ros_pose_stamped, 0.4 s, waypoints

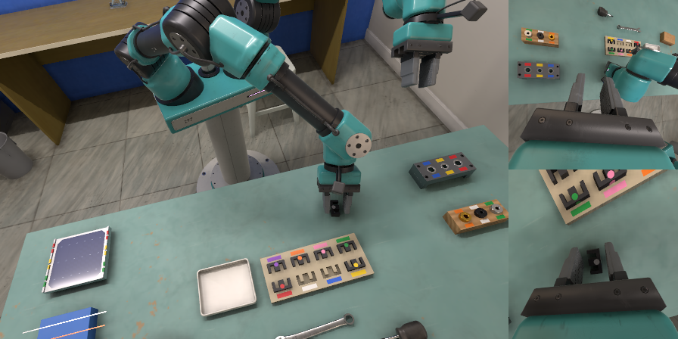R 723 64 34, 48 -28 -83, -50 -87 0, 37. L 661 267 290, 62 -39 -68, -38 -91 17, 28. Camera 953 -221 663, -56 20 -80, 45 89 -9
right_pose: {position: {x: 0.7230, y: 0.0639, z: 0.0336}, orientation: {x: 0.924, y: -0.247, z: 0.280, w: 0.075}}
right_gripper: {position: 0.0373}
left_pose: {position: {x: 0.6614, y: 0.2672, z: 0.2899}, orientation: {x: 0.904, y: -0.148, z: 0.369, w: 0.156}}
left_gripper: {position: 0.0279}

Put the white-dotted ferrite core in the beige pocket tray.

right_pose: {position: {x: 0.7231, y: 0.0647, z: 0.0306}, orientation: {x: 0.924, y: -0.247, z: 0.281, w: 0.075}}
right_gripper: {position: 0.0003}
left_pose: {position: {x: 0.6615, y: 0.2671, z: 0.2899}, orientation: {x: 0.904, y: -0.148, z: 0.369, w: 0.156}}
